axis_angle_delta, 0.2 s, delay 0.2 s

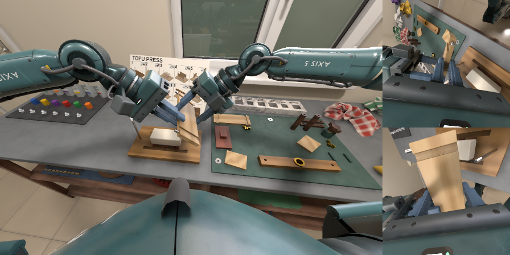R 403 -22 231, 0 71 -71, 0 -71 -71, 69. L 363 9 251, -1 -70 -71, 0 71 -70, 12. Base. Camera 109 -6 481, 69 -6 -72, -8 -100 0

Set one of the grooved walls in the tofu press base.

right position: 0.0 0.0 0.0; rotation: 0.10 -0.20 -0.97 0.1; gripper: 8.4
left position: 0.0 0.0 0.1; rotation: -0.93 -0.06 0.36 0.1; gripper: 0.0
